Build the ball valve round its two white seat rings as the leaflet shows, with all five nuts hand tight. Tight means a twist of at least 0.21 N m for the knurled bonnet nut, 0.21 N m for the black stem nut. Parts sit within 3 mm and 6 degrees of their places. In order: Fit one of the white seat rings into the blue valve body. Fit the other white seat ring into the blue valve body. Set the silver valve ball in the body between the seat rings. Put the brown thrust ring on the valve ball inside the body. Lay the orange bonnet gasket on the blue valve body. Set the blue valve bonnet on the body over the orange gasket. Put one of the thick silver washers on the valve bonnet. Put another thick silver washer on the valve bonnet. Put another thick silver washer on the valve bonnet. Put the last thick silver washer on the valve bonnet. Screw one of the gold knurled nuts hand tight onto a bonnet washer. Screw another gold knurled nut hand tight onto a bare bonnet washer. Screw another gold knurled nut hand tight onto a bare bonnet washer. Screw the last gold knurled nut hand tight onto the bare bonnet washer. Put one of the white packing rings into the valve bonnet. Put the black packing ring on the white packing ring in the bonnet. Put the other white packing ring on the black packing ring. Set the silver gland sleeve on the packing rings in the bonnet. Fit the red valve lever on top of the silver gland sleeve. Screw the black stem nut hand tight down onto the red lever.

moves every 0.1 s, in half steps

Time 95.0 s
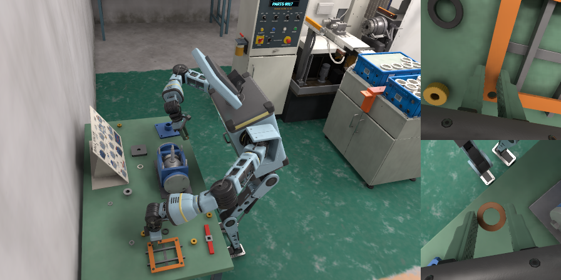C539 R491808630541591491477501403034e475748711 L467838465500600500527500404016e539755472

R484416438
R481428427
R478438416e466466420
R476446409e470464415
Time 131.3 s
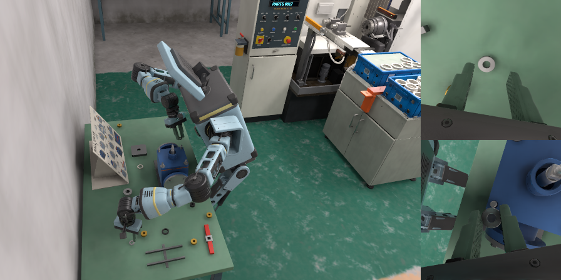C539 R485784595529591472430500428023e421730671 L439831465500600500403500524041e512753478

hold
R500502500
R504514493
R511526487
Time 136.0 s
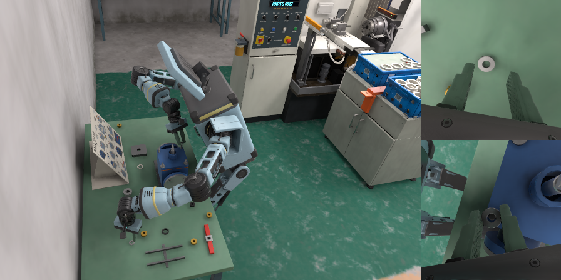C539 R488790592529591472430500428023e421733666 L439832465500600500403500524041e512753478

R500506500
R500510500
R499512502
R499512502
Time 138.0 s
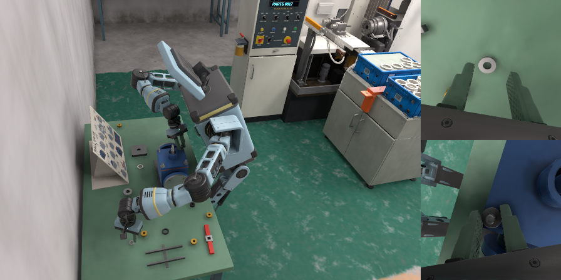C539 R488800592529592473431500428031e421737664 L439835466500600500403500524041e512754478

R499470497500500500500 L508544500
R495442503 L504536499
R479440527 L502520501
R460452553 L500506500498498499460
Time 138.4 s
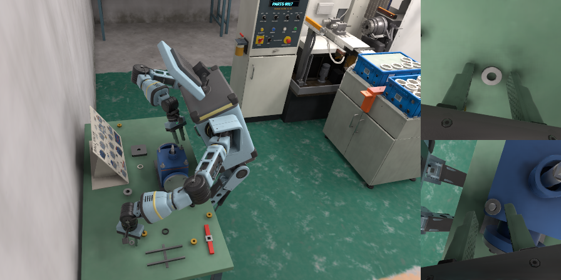C539 R484789596529592472431500428034e421732669 L440841465500600500403500524041e511757478

R444474572
R434494582e504514629 L499502502500500500500
R431504585e515520633 Le498494499
R431504587e527524634
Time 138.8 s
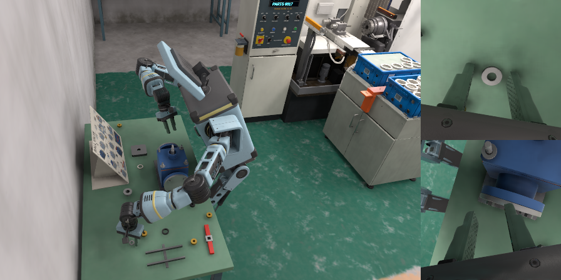C539 R470787614529591472431500428034e422735697 L441841465500600500403500524033e511756478

R433504588
R431504587
R429506587
R431504585
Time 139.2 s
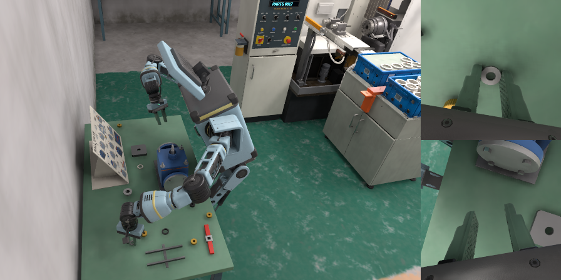C539 R455787634529591472431500428034e432741723 L441841465500600500403500524023e511756478

R438504577
R446504565e547506557
R469504539
hold
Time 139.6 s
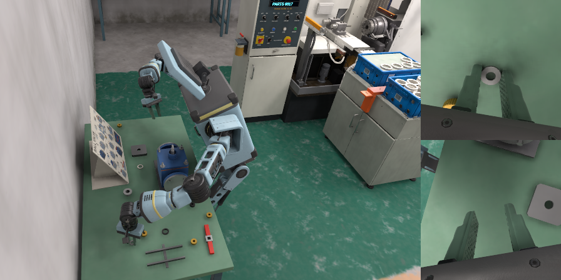C539 R446788645530591472431500428034e442744736 L440841466500600500403500524023e511756479

R498502499
hold
hold
hold
L499474502500504500500
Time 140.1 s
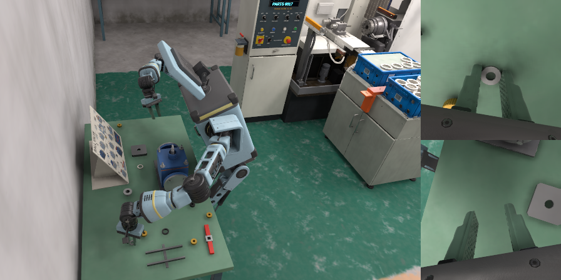C539 R446788645529592472431500428034e442744736 L440841466500600500403500524023e511756479

L501448511500510500500
L506438542500518500500
L512446575500526500500
L513454592500530500500
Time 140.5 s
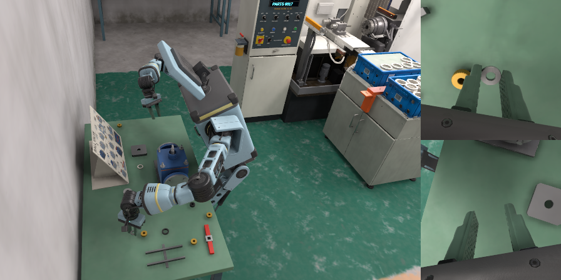C539 R446788645529592473431500428034e442744736 L442829474499600499407500537023e516751477

L513462598503530499500
L513464600503530499500e503482499
L513464600501530498500
L514462601501530498500
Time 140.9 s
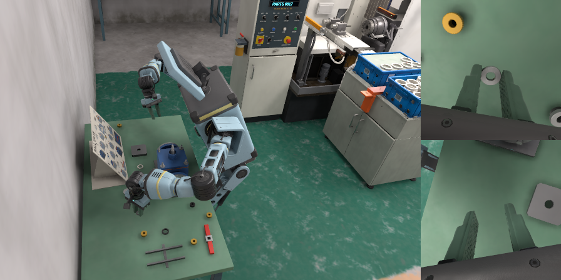C539 R446788645529592473431500428034e442744736 L445820496500600499418500557023e518748476

L515462599501530498500
L513464598501530498500
L513464598502532501500e469478511
L513462598502532501500
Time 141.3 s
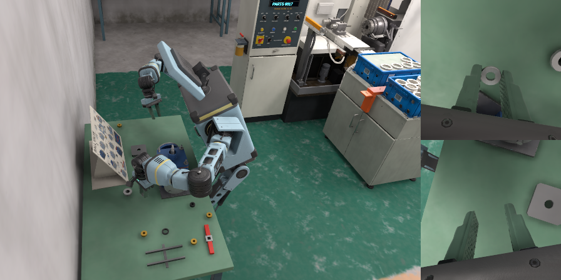C539 R446788645529592473431500428034e442744736 L448812518500600499434500575023e513744478

L515462599501530498500
L515464599501530498500
L513464598500530500500
L513464598500530500500e439472533
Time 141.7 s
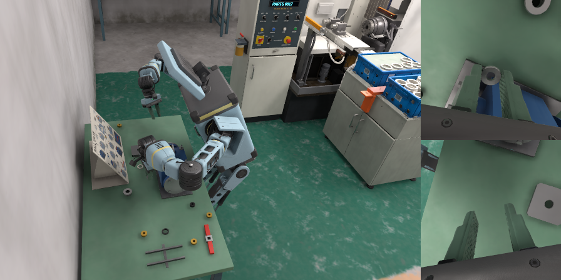C539 R446788645529592473431500428034e442744736 L450804537500600499450500587023e502740482

L513462598501530498500e435468540
L513462598503530499500e435470547
L513464598502530501500
L513462598500530500500
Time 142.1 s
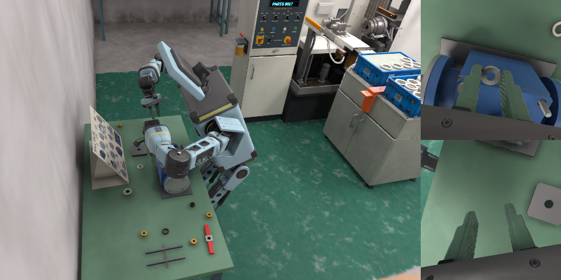C539 R446788645529592473431500428034e442744736 L454795562500600500475500597023e488733492

L514462597500530500500
L513466592501528498500e442472566
L512470581503524499500e455474563
L507482550502514501500
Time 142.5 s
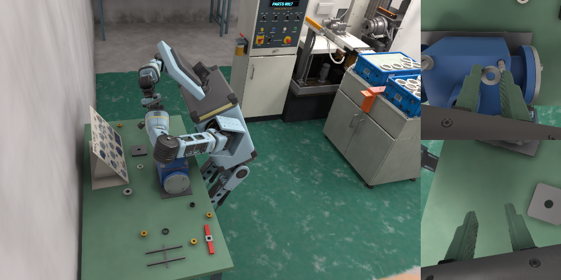C539 R446788645529592473431500428034e442744736 L457787582500600500496500600023e475727507

hold
hold
hold
hold
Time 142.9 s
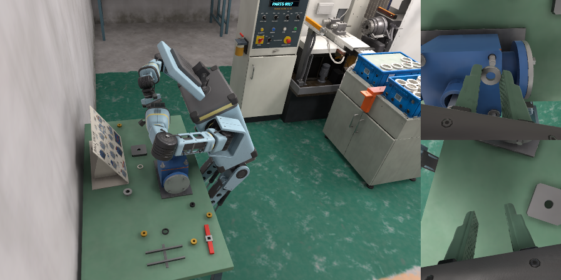C539 R446788645529592473431500428034e442744736 L457787584500600500497500600023e474726508

L499504502
L499510502
L500512500
L500510500
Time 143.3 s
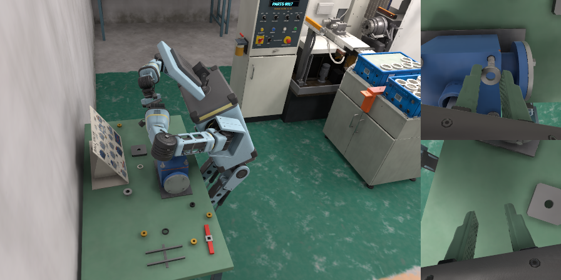C539 R446788645529592472431500428034e442744736 L457788584500600500497500600023e473727509

L500510500
L500512500
L500512500
L502512501
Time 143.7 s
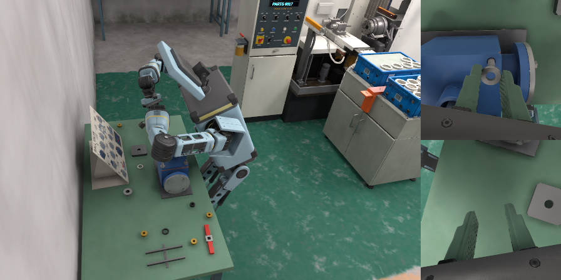C539 R446788645529592472431500428034e442744736 L457791584500600500497500600023e473729509

L502512501
L500510500
L500510500
L500512500
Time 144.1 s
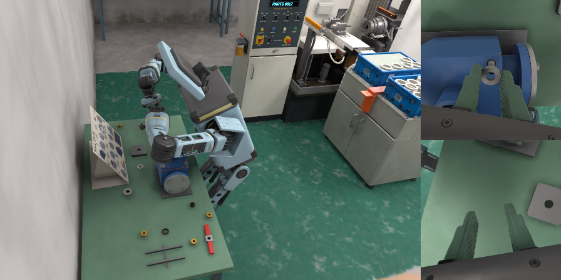C539 R446788645529592472431500428034e442744736 L457793584500600500497500600023e472730509

L500512500
L500510500
L500510500
L500512500
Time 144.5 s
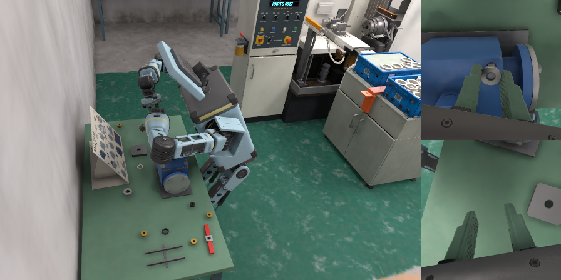C539 R446788645529592472431500428034e442744736 L457796584500600500498500600023e472732509

L500512500
L500510500
L498510499
L498512499
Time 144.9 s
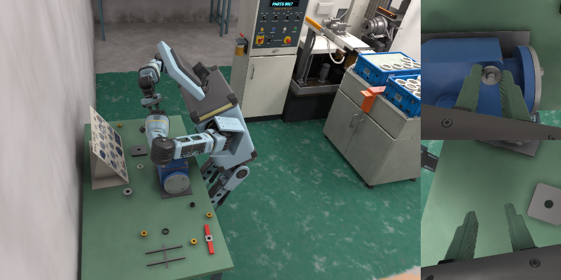C539 R446788645529592473431500428034e442744736 L457798584500600500498500600023e472733509

L500512500e499496502
L500512500e499496502
L500510500e499502502
L500510500e498508499
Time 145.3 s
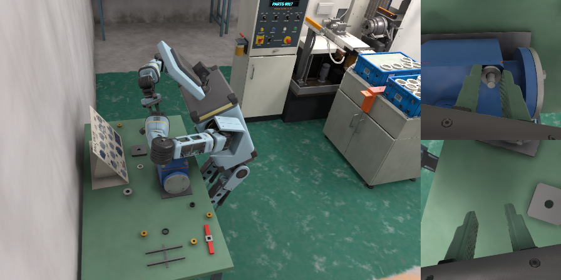C539 R446788645529592473431500428034e442743736 L457801585500600500497500600023e471733509

L500510500
L501508498
R500500500 L500500500
R500504500
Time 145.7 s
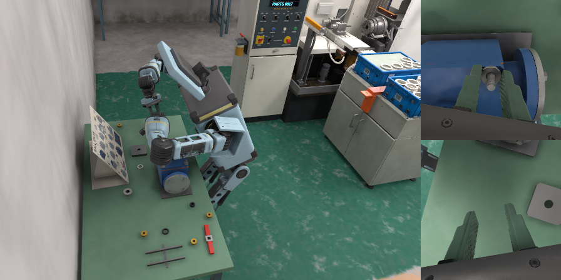C539 R446788645529592472431500428034e442744736 L457802585500600500497500600023e471734509

hold
hold
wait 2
L500500500500500500510
hold
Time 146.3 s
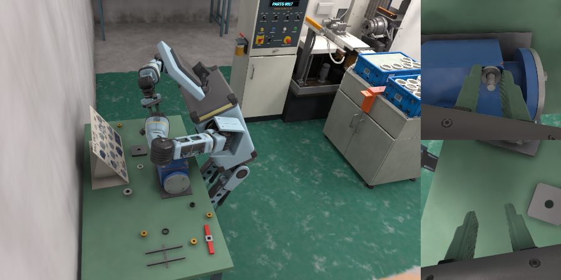C539 R446788645529592472431500428034e442744736 L457802585500600500497500600026e471734509

hold
hold
L501494498
L501468498
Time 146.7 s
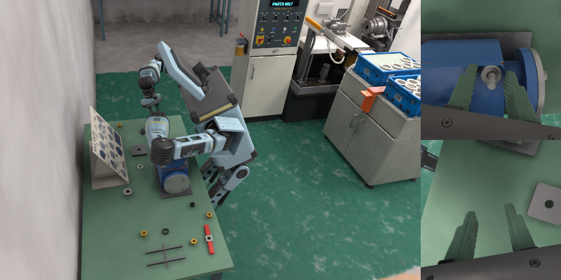C539 R446789645529592473431500428034e442744736 L458800584500600500497500600033e471734509

L500446500500494500500
L498448499500464500500
L499462497500434500500e508468500
L497472495500416500500e513466500
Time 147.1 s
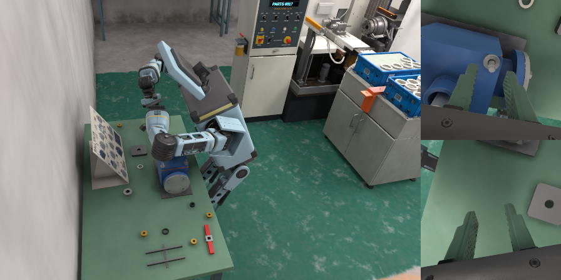C539 R446788645529592472431500428034e442744736 L457790584499600500464500593033e473728509

L494478492500408500500e513468498
L493482487501406498500e514476496
L490480484500406500500e517474493
L491488482500406500500e518478489
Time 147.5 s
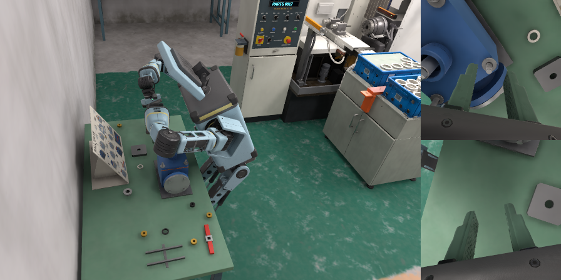C539 R446789645529592473431500428034e442744736 L455786581500600500411500546033e477721508

L489488482502406501500e518482491
L490488480500406500500e518480491
L490490480500404500500e519476493
L489490482500404500500e519476493
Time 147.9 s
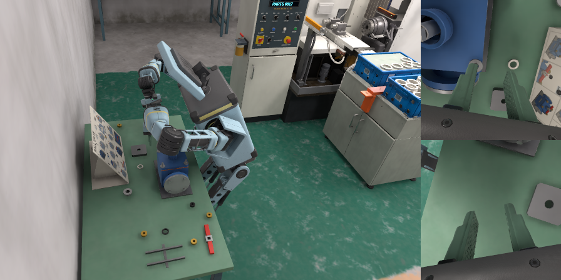C539 R446789645529592473431500428034e442744736 L453784577500600500403500475033e481717506

L490490480501406498500e518478495
L488490479500406500500
L490490480502406501500
L490488480502408501500e518482497
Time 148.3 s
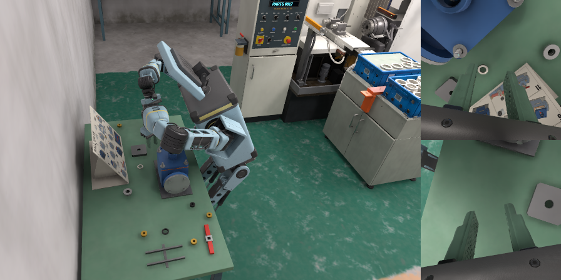C539 R446789645529592472431500428034e442744736 L451782572500600500444500417033e485712504

L489490482500412500500e516476501
L490492484500424500500e514480502
L493494489500444500500e510486501
L498496493500470500500
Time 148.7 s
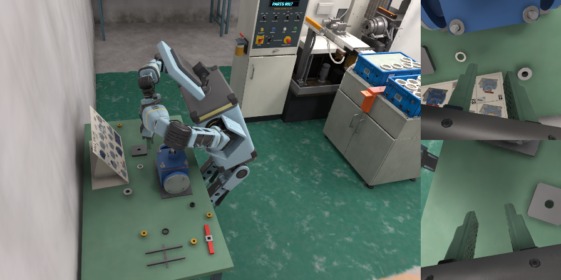C539 R446788645529592472431500428034e442744736 L449780569500600500491500400033e488708504

hold
hold
hold
B495500500
B482500500
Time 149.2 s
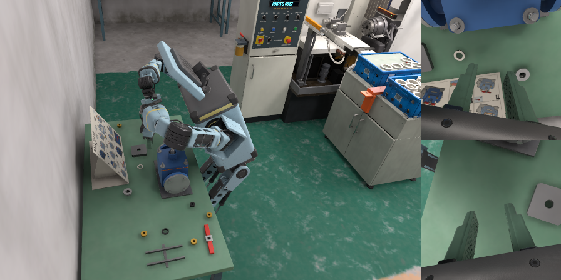C539 R446789645529592473431500428034e443744736 L449780569500600500493500400033e489708504

L504498501500500500500 B467501501
B460501501
B463500501
B477500500
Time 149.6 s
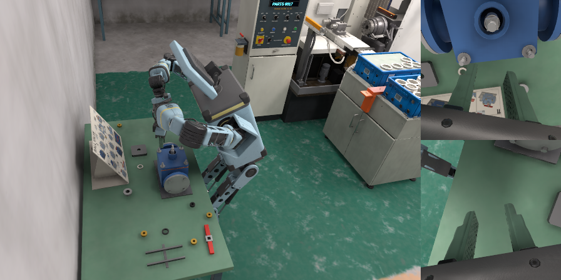C539 R463788649529592473431500427034e457744740 L466779573499600500493500400033e504708508

hold
hold
L492504498
hold
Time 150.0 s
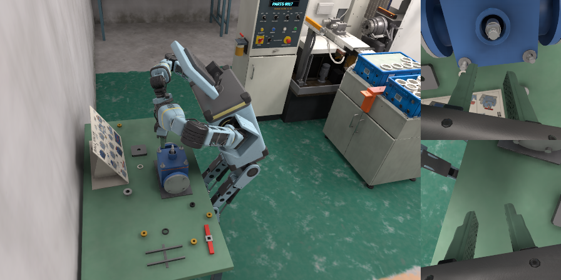C539 R462789649530592473431501427034e459744741 L465780573500600500493500400033e505708509

hold
hold
hold
R479490506501492504513 L504474495501500498513
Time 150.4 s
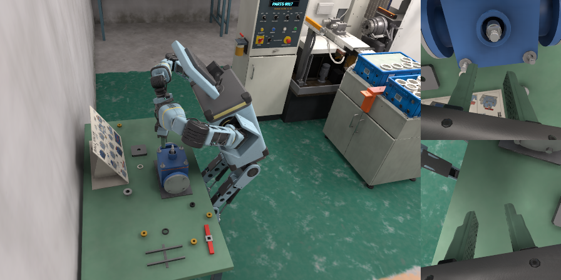C539 R463789650529592473431500427034e459744741 L466780574500600500493500400033e505708509

R459486516499484510500 L514452488500498494500
R437508526500476515500 L538468466500498492500
R416536534502472515500 L559500445501498490500
R408548534502470515500 L565528434500498487500e550544436
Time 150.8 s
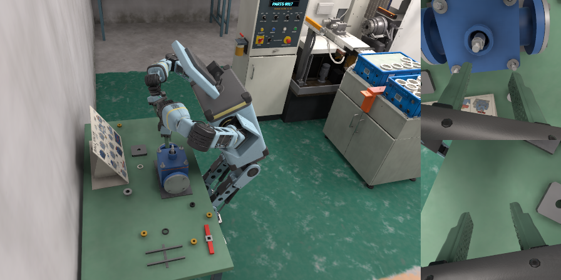C539 R452789654525594476442495418047e459745741 L472774568504600500494500400046e513709502

R407550536501470517500 L565544434500498487500e548554440
R406550538503470518500 L567552435499498489500
R406548538503470516500e489508488 L568550438499498489500
R406548538503468516500e485506483 L566550437500498487500
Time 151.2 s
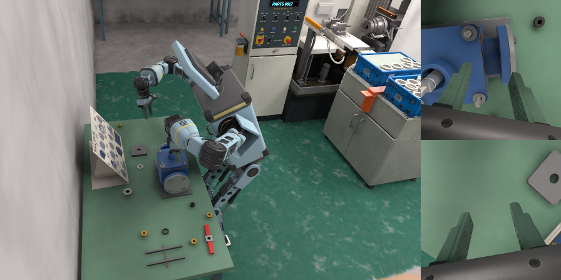C539 R429801663519597483466490406047e457749739 L488784552514599500496501400046e526720489

R404550537505468516500e485510483 L564552436500498487500
R406552538506468514500e480514477 L567552435499498489500
R405546535506468514500 L564548436499498489500
R407550536506468514500 L566550437499498489500
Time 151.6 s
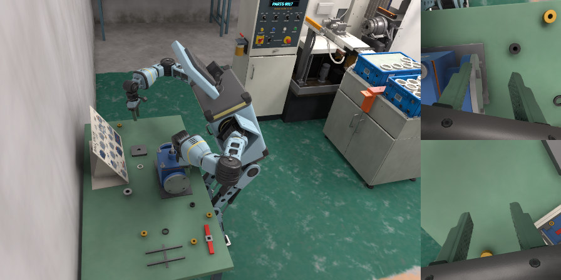C539 R408811671512599490491491401047e453751734 L503796538522597501498501400046e543733481

R404548537506468514500 L564550436499498489500
R404548537508468513500 L564552436497498489500
R407548536508468513500 L564550436497498489500
R414544534507470511500 L565550434499498489500
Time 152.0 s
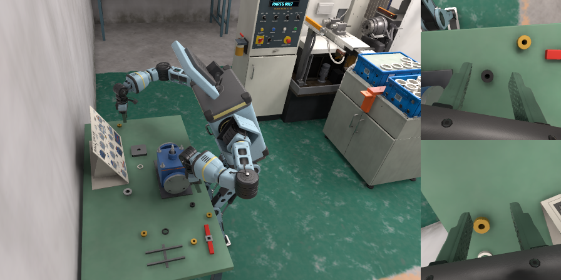C539 R388822679505600497516496401047e447755725 L517807523530595501499501400046e564747479

R423538530507474511500 L564552436499498489500
R455522517504484508500 L557562445497498489500
L546570454497498489500e537510510
R496500499 L528564471499498491500e506494500
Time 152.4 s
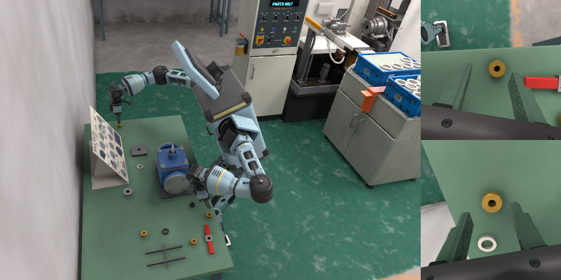C539 R377827683501600500528500404047e444758719 L530820511538592501501501400046e580754483

L512550487498498493500e489494496
L501528496
hold
L500500500
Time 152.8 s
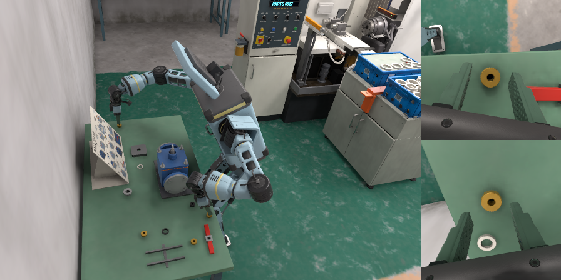C539 R377827683500600500528500404047e444758719 L531827510541591501502500400046e578753482

hold
R500504500 L500504500
R502524501 L497522497
R504544499 L496540492
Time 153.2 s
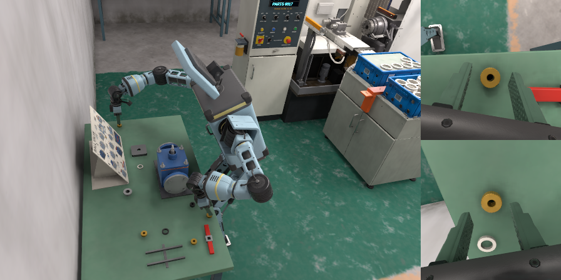C539 R377827683500600500528500404047e444759719 L532828510541591501502500400046e577753482

R504550499 L497546495
R503542499 L499542497
R500526500 L500524500
hold
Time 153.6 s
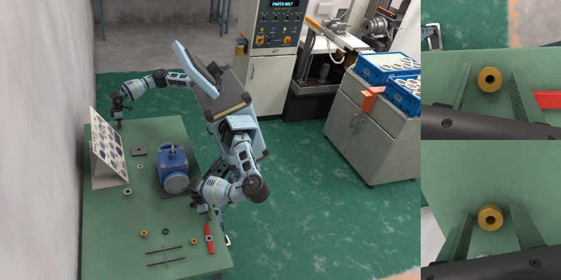C539 R378838683500600500528500404047e444763717 L531838509541591501502500400046e572753481

L500500500
R502500501500500500460 L500500500500502500460
R500500500500500500460 L500500500500502500460
R500500500500500500460 L500500500500500500460
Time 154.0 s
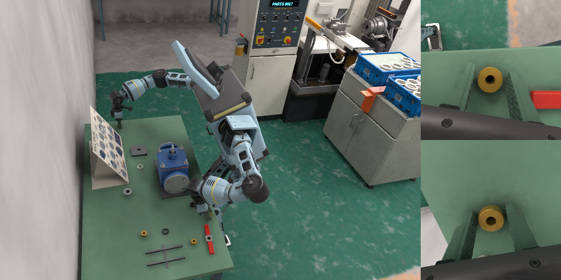C539 R378838683500600500528500404030e444763717 L531838509541591501501500400031e572753481

R500500500500500500470 L500500500500498500469
hold
hold
hold
hold
